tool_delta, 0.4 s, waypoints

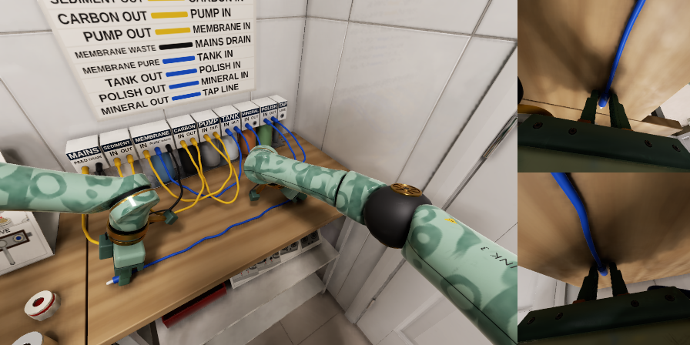R 124 475 485, 56 76 32, -51 1 86, 21. L -294 476 238, -33 92 -19, 51 0 -86, 21. Base. Head -5 39. Camera 491, 0 63 78, 100 0 0

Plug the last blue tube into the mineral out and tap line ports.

R501500500500500500479 L500500502500500499479 B500500500 E499501
